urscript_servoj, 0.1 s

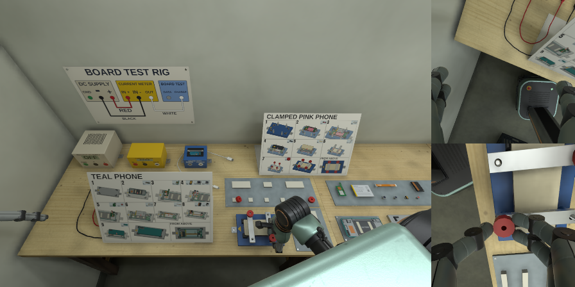R joints -29 17 117 15 -86 30, 260 -298 59, 0 0 -100, 93 -37 0, 22, tips 0 -21 145, 12 19 146, -12 19 146. L joints 11 49 113 52 -105 108, 466 408 309, 17 0 -98, 0 -100 0, 126, tips 0 75 145, 12 -74 147, -12 -74 147. Torso joints 879. Base. Head -20 49. Camera 125 -26 833, 62 -22 -76, -34 -94 0
servoj([-0.5095, 0.2990, 2.0377, 0.2580, -1.5086, 0.5167]) # right
rq_move(210) # right
set_thumb([0.000, -0.021, 0.145]) # right
set_index([0.012, 0.019, 0.146]) # right
set_middle([-0.012, 0.019, 0.146]) # right
servoj([0.1864, 0.8580, 1.9720, 0.9025, -1.8378, 1.8819]) # left
rq_move(0) # left
set_thumb([0.000, 0.075, 0.145]) # left
set_index([0.012, -0.074, 0.147]) # left
set_middle([-0.012, -0.074, 0.147]) # left
set_torso([0.879])
set_base([0.000, 0.000, 0.0000])
set_head([-0.3474, 0.8562])

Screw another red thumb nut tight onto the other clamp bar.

servoj([-0.5079, 0.3013, 2.0343, 0.2609, -1.5065, 0.0022]) # right
rq_move(211) # right
set_thumb([0.000, -0.020, 0.145]) # right
set_index([0.012, 0.018, 0.146]) # right
set_base([0.000, 0.000, 0.0002])
set_head([-0.3452, 0.8573])
